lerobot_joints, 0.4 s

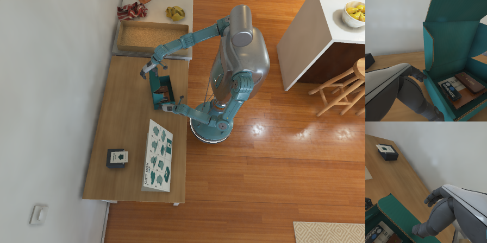R joints 70 -3 -47 66 27 -89 35, 595 12 294, -9 -2 -100, 98 19 -9, 62, tips 15 8 125, 21 85 125, 4 86 125. L joints 14 25 -24 96 37 -46 38, 490 131 83, 4 -60 -80, -100 -8 1, 92, tips 15 7 124, 21 -100 126, 4 -101 125. Torso joints 384. Base. Camera 513 914 1544, -8 -40 -91, -100 7 6
{"right_j1.pos": 70.1, "right_j2.pos": -2.8, "right_j3.pos": -47.3, "right_j4.pos": 66.4, "right_j5.pos": 27.1, "right_j6.pos": -88.9, "right_j7.pos": 34.6, "right_grip.pos": 65, "right_thumb_x.pos": 15.0, "right_thumb_y.pos": 8.1, "right_thumb_z.pos": 124.6, "right_index_x.pos": 20.6, "right_index_y.pos": 85.4, "right_index_z.pos": 124.9, "right_middle_x.pos": 4.1, "right_middle_y.pos": 85.7, "right_middle_z.pos": 125.3, "left_j1.pos": 13.5, "left_j2.pos": 24.6, "left_j3.pos": -23.7, "left_j4.pos": 96.5, "left_j5.pos": 37.3, "left_j6.pos": -45.8, "left_j7.pos": 37.9, "left_grip.pos": 96, "left_thumb_x.pos": 15.0, "left_thumb_y.pos": 6.9, "left_thumb_z.pos": 124.1, "left_index_x.pos": 20.8, "left_index_y.pos": -99.9, "left_index_z.pos": 126.0, "left_middle_x.pos": 4.3, "left_middle_y.pos": -100.7, "left_middle_z.pos": 125.3, "t1.pos": 383.9, "forward.pos": 0.0, "left.pos": 0.0, "turn_left.pos": 0.0}

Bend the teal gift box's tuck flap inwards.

{"right_j1.pos": 71.3, "right_j2.pos": -2.3, "right_j3.pos": -48.5, "right_j4.pos": 64.5, "right_j5.pos": 29.7, "right_j6.pos": -86.7, "right_j7.pos": 32.4, "right_grip.pos": 65, "right_thumb_x.pos": 14.9, "right_thumb_y.pos": 7.7, "right_thumb_z.pos": 124.4, "right_index_x.pos": 20.5, "right_index_y.pos": 85.5, "right_index_z.pos": 124.9, "right_middle_x.pos": 4.1, "right_middle_y.pos": 85.7, "right_middle_z.pos": 125.3, "left_j1.pos": 13.6, "left_j2.pos": 24.4, "left_j3.pos": -22.7, "left_j4.pos": 100.3, "left_j5.pos": 35.0, "left_j6.pos": -50.1, "left_j7.pos": 41.4, "left_grip.pos": 95, "left_thumb_x.pos": 14.6, "left_thumb_y.pos": 6.9, "left_thumb_z.pos": 124.3, "left_index_x.pos": 20.8, "left_index_y.pos": -98.9, "left_index_z.pos": 126.0, "left_middle_x.pos": 4.3, "left_middle_y.pos": -100.8, "left_middle_z.pos": 124.9, "t1.pos": 384.3, "forward.pos": 0.1, "left.pos": -0.1, "turn_left.pos": 0.0}
